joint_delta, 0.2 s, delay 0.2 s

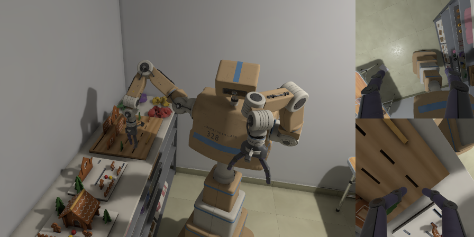R joints 19 125 -67 123 -37 8 38, 117 -570 72, 0 1 -100, 46 89 1, 32, tips 0 -25 146, 0 23 146. L joints 155 -2 -145 72 -70 76 -127, 398 187 400, 0 0 -100, 0 -100 0, 126, tips 0 75 146, 0 -74 147. Torso joints 539. Base. Camera 1212 296 1094, -76 -39 -51, -47 88 3

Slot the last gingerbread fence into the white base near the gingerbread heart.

R503502491499505501495500t500500500i500500500 L505502508506496497503500 B467473500
